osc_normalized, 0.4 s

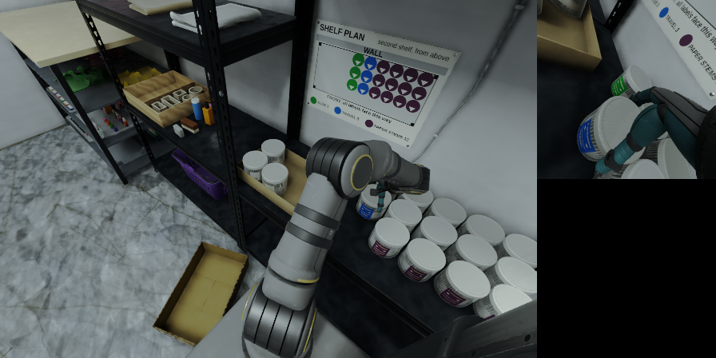R 88 -520 614, 0 0 -100, 64 -77 0, 81, tips 13 -21 98, 18 91 103, 3 88 105. Base. Head -48 47. Camera -7 99 1245, 46 -51 -73, -74 -67 0

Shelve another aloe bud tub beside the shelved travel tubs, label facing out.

[0.021, 0.041, 0.192, 0.000, 0.000, 0.000, -1.00, -0.004, -0.004, -0.010, 0.001, 0.027, -0.019, 0.000, 0.047, -0.035, 0.000, 0.000, 0.000, 0.000, 0.000]
